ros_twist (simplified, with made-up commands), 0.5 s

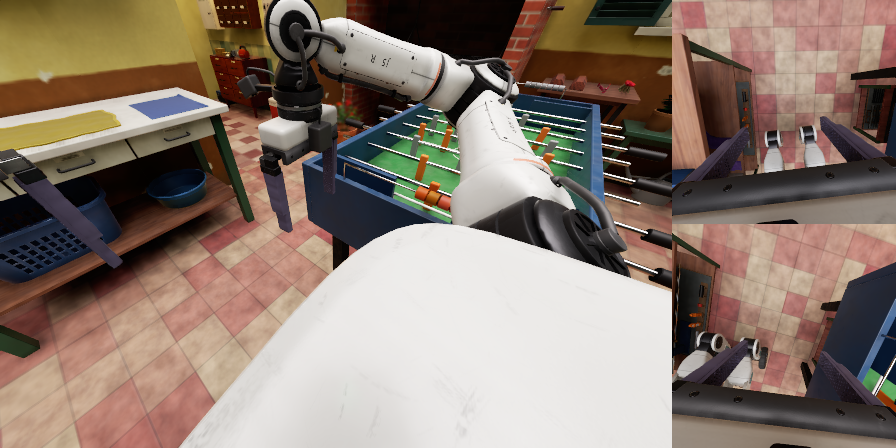R 346 -334 943, 0 0 -100, 0 -100 0, 128. L 440 5 1001, 0 0 -100, 0 -100 0, 128. Base. Head -57 43. Camera 114 -70 1214, 40 -61 -68, -84 -54 0

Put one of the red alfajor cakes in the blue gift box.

right_twist: {linear: {x: 0.000, y: 0.000, z: 0.000}, angular: {x: 0.00, y: 0.00, z: 0.00}}
right_gripper: {position: 0.128}
left_twist: {linear: {x: 0.000, y: 0.000, z: 0.000}, angular: {x: 0.00, y: 0.00, z: 0.00}}
left_gripper: {position: 0.128}
cmd_vel: {linear: {x: 0.295, y: 0.000}, angular: {z: 0.000}}
head: {pan: 0.00, tilt: 0.00}
